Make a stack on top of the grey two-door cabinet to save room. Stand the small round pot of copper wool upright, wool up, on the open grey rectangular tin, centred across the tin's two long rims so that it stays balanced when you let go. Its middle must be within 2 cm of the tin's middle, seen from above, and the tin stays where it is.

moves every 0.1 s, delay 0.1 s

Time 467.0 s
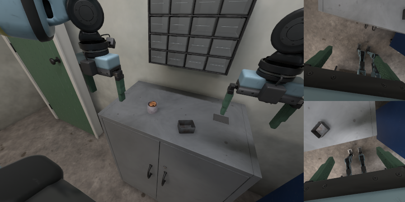C536 R568562312500600500590500457110e608518247 L465555334501600500590499457110e397497297

hold
L503504504502501498500
L507510511506503495500
L511515519509506493500
L515519523511507491500
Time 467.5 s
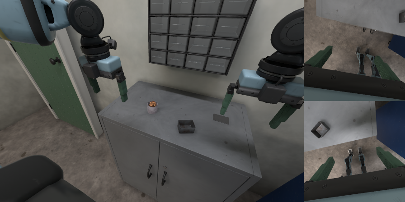C536 R568562312500600500590500457110e608518247 L467558337506600506589498454110e396498298

L517522525512508489500
L517522526513508489500
L517521525513508489500
L518521525513508489500
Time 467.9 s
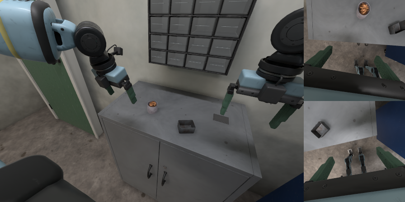C536 R568562312500600500590500457110e608518247 L475568350525594524581494441110e394506302

L518521525513508488500
L518521524513508488500
L518520524513508489500
L519520524513508489500
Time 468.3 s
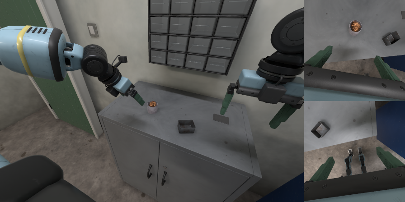C536 R569562312500600500590500457110e608518247 L483577360543582537572493431110e394513306

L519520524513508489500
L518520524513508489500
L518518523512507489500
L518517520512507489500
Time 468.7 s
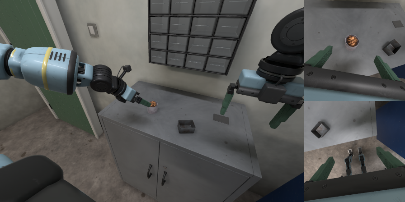C536 R568562312500600500590500457110e608518247 L490585370558568544564496423110e396518311

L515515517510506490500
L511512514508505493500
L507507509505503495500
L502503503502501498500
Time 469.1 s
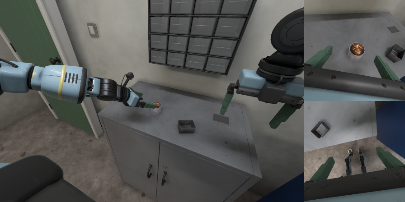C536 R568562312500600500590500457110e608518247 L497591377569554547557500418110e397530316

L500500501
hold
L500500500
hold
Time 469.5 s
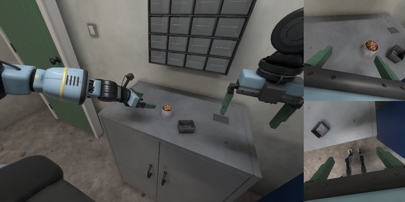C536 R568562312500600500590500457110e608518247 L497591377570553548556500417110e397532316

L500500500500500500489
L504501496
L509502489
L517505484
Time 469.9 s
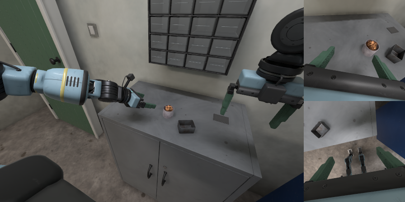C536 R568562312500600500590500457110e608518247 L498591376570553548556500417099e397533316

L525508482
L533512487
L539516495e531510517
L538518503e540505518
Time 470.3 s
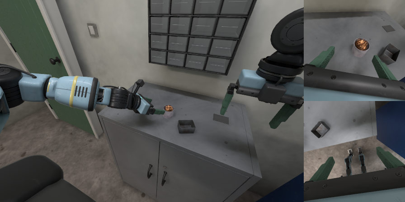C536 R568562312500600500590500457110e608518247 L510596370570553548557500417099e401539320

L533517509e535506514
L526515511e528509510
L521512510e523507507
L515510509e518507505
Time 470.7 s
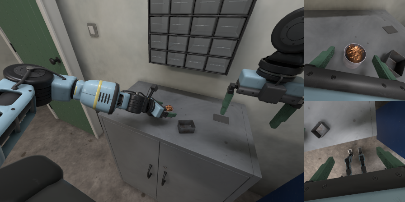C536 R569562312500600500590500457110e608518247 L525603374570553548556500417099e419543327

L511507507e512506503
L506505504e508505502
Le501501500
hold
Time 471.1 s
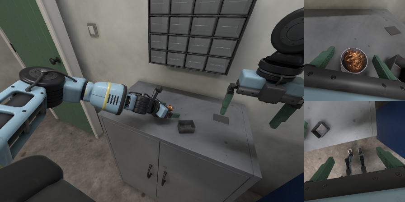C536 R569562312500600500590500457110e608518247 L528606376570553548556500417099e423545328

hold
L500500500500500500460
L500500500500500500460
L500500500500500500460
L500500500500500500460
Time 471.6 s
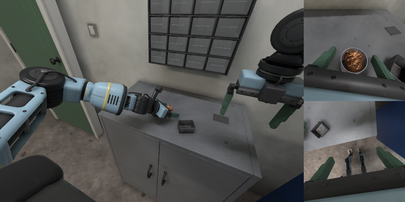C536 R569562312500600500590500457110e608518247 L528605376570553548557500417078e423545328

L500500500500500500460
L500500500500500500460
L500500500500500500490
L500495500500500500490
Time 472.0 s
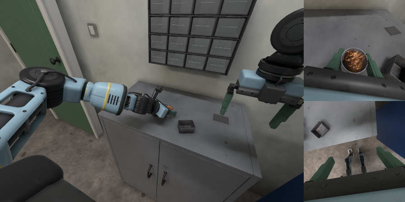C536 R569562312500600500590500457110e608518247 L528605376570553548557500418054e423545328

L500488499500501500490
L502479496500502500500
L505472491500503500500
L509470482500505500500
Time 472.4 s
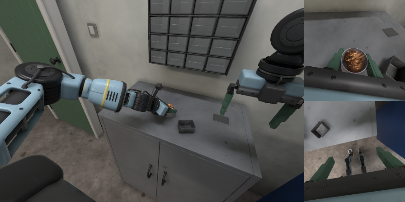C536 R569562312500600500590500457110e608518247 L528599375571553546555500416054e423538327

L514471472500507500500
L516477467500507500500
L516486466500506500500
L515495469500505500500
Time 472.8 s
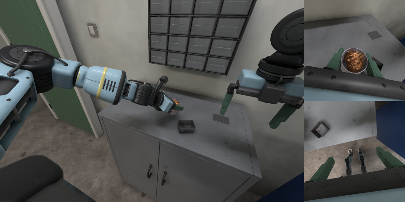C536 R569562312500600500590500457110e608518247 L533589365574553540548500412054e424530326

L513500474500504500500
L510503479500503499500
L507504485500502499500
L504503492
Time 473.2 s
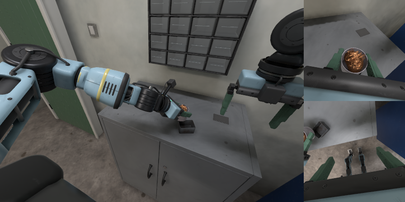C536 R569562312500600500590500457110e608518247 L539588353577553536542500409054e426531327

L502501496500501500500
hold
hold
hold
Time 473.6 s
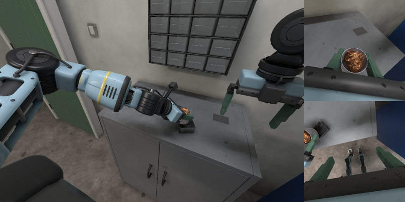C536 R569562312500600500590500457110e608518247 L540589350577553535541500409054e426532327

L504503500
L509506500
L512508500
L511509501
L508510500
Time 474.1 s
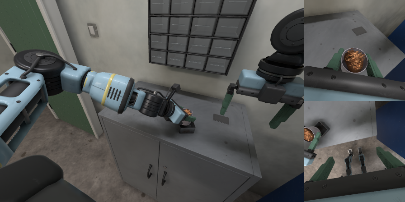C536 R569562312500600500590500457110e608518247 L543591350577553535541500409054e430534328

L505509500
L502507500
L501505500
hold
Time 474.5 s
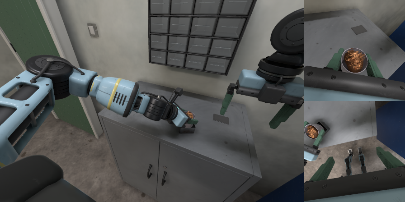C536 R569562312500600500590500457110e608518247 L546595350577553535541500409054e432538329

hold
hold
L500500500500500500536
hold
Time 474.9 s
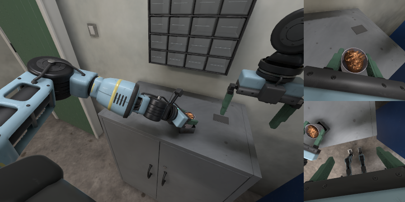C536 R569562312500600500590500457110e608518247 L546596351577553535541500409055e433538329

hold
hold
hold
hold
L496498498
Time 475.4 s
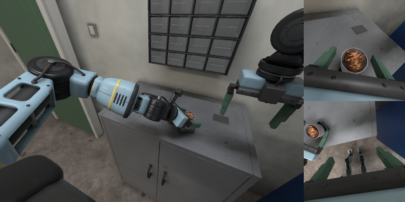C536 R569562312500600500590500457110e608518247 L546596351577553535541500409090e433538329

L490494495
L483488492
L476483490
L471480488
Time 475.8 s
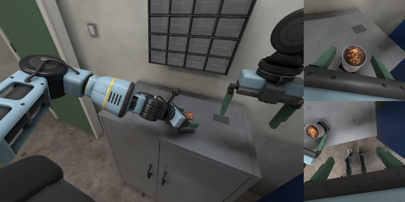C536 R569562312500600500590500457110e608518247 L541592348577553535541500409090e425535327

L469478486
L470479487
L474482488
L479485490
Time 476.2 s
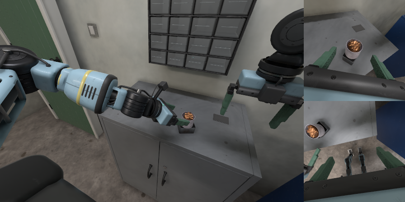C536 R569562312500600500590500457110e608518247 L529584343577553535541500409090e414530324

L483488493
L489493496
L496497498
hold
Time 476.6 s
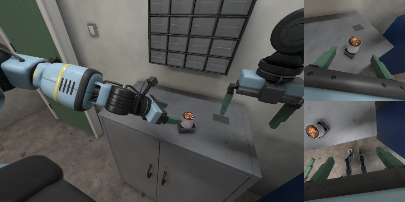C536 R569562312500600500590500457110e608518247 L521579339578553535541500409090e406526319

hold
L500500500
hold
hold
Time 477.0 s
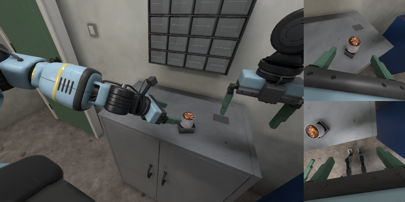C536 R569562312500600500590500457110e608518247 L521578339577553535541500409090e405526319

hold
hold
hold
hold
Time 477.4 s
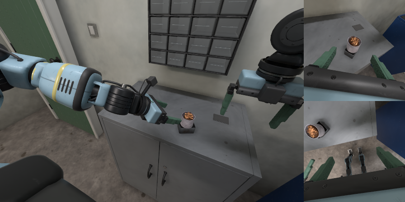C536 R569562312500600500590500457110e608518247 L521578339577553535541500409090e405526319

done
